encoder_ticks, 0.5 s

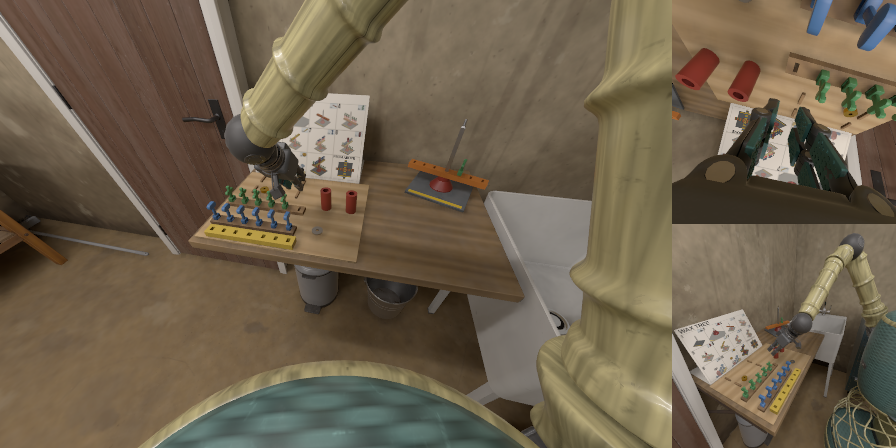R joints 150 0 45 115 -81 -53 115, 682 81 131, 61 -20 -77, 30 95 0, 24. Torso joints 464. Base. Camera 132 -5 477, 72 -4 -69, -6 -100 0
3758,2046,2565,3353,1125,1448,3354,24,464,0,0,2048

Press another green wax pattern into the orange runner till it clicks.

3732,2006,2583,3317,1116,1460,3352,24,465,0,0,2048
